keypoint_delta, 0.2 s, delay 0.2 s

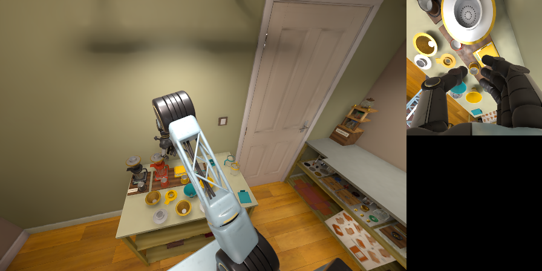R -262 725 767, -1 100 1, 39 0 92, 29, tips 0 -27 176, 30 24 178, 0 25 178, -30 24 178. Base. Camera 1000, 0 58 82, 100 0 0

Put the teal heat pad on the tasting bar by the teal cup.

R597533478507500505494500492t500504500i500496500m500496500r500496500 B500500500
